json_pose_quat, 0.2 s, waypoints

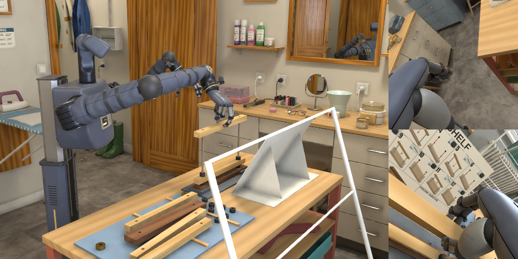R 637 -38 258, -7 -11 -99, 85 -52 0, 22, tips 14 28 124, 24 65 125, 6 65 125, -11 43 56, -22 42 51. L 418 446 278, 0 0 -100, -100 0 0, 96, tips 15 12 123, 21 -106 124, 4 -106 125, -13 -107 122, -28 -104 102. Base. Camera 760 -1720 687, -14 96 -26, 99 14 0
{"right": {"position": [0.637, -0.038, 0.258], "rotation": [0.032, 0.871, 0.487, -0.058], "gripper": 0.022, "thumb": [0.014, 0.028, 0.124], "index": [0.024, 0.065, 0.125], "middle": [0.006, 0.065, 0.125], "ring": [-0.011, 0.043, 0.056], "little": [-0.022, 0.042, 0.051]}, "left": {"position": [0.418, 0.446, 0.278], "rotation": [0.000, 0.707, -0.707, 0.000], "gripper": 0.096, "thumb": [0.015, 0.012, 0.123], "index": [0.021, -0.106, 0.124], "middle": [0.004, -0.106, 0.125], "ring": [-0.013, -0.107, 0.122], "little": [-0.028, -0.104, 0.102]}, "base": [0.000, 0.000, 0.000]}

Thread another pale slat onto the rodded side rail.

{"right": {"position": [0.636, -0.038, 0.250], "gripper": 0.008, "thumb": [0.017, 0.055, 0.114], "index": [0.022, 0.050, 0.120], "middle": [0.006, 0.052, 0.120], "little": [-0.021, 0.042, 0.051]}, "left": {"position": [0.417, 0.446, 0.278]}, "base": [0.000, 0.000, -0.001]}
